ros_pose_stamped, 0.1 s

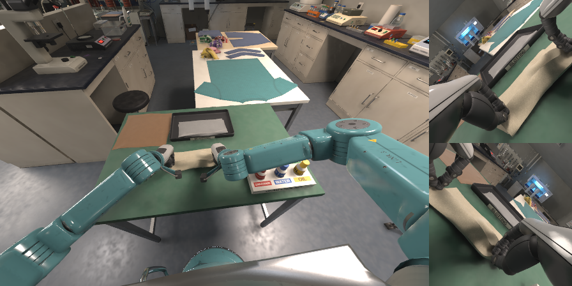R 473 -67 828, 14 0 -99, 99 8 14, 1, tips 16 40 123, 21 53 125, 4 60 124. L 485 119 834, 10 0 -100, -99 12 -10, 0, tips 12 -43 122, 19 -49 125, 4 -56 124. Base. Head -8 50. Camera 154 -11 1334, 64 -9 -77, -14 -99 0
right_pose: {position: {x: 0.4735, y: -0.0665, z: 0.8284}, orientation: {x: 0.675, y: 0.734, z: 0.046, w: 0.053}}
right_gripper: {position: 0.0011}
right_thumb: {thumb_x: 0.0156, thumb_y: 0.0404, thumb_z: 0.1226}
right_index: {index_x: 0.0210, index_y: 0.0534, index_z: 0.1246}
right_middle: {middle_x: 0.0045, middle_y: 0.0597, middle_z: 0.1238}
left_pose: {position: {x: 0.4849, y: 0.1185, z: 0.8344}, orientation: {x: -0.661, y: 0.749, z: -0.033, w: 0.036}}
left_gripper: {position: 0.0000}
left_thumb: {thumb_x: 0.0122, thumb_y: -0.0430, thumb_z: 0.1224}
left_index: {index_x: 0.0190, index_y: -0.0489, index_z: 0.1251}
left_middle: {middle_x: 0.0042, middle_y: -0.0561, middle_z: 0.1237}
base: {forward: 0.0000, left: 0.0000, turn_left: 0.000}
head: {pan: -0.139, tilt: 0.872}

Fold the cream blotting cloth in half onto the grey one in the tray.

right_pose: {position: {x: 0.4736, y: -0.0666, z: 0.8285}, orientation: {x: 0.675, y: 0.734, z: 0.045, w: 0.053}}
right_gripper: {position: 0.0000}
right_thumb: {thumb_x: 0.0172, thumb_y: 0.0516, thumb_z: 0.1187}
right_index: {index_x: 0.0198, index_y: 0.0439, index_z: 0.1206}
right_middle: {middle_x: 0.0045, middle_y: 0.0586, middle_z: 0.1234}
left_pose: {position: {x: 0.4891, y: 0.1190, z: 0.8324}, orientation: {x: -0.661, y: 0.748, z: -0.035, w: 0.038}}
left_thumb: {thumb_x: 0.0170, thumb_y: -0.0548, thumb_z: 0.1179}
left_index: {index_x: 0.0196, index_y: -0.0380, index_z: 0.1207}
left_middle: {middle_x: 0.0044, middle_y: -0.0538, middle_z: 0.1227}
head: {pan: -0.141, tilt: 0.872}
